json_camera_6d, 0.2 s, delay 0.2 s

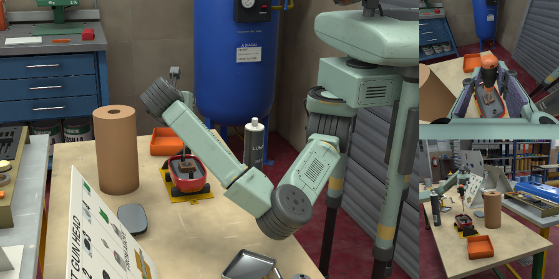R -69 -91 1286, 15 1 99, 99 6 -15, 31. Base. Camera 690, 1 -92 -39
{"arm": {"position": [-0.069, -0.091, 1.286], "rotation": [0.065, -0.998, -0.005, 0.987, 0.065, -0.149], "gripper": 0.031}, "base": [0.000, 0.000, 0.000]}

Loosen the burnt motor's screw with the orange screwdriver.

{"arm": {"position": [-0.068, -0.089, 1.311], "rotation": [0.075, -0.987, -0.145, 0.967, 0.108, -0.232], "gripper": 0.000}, "base": [0.000, 0.000, 0.000]}
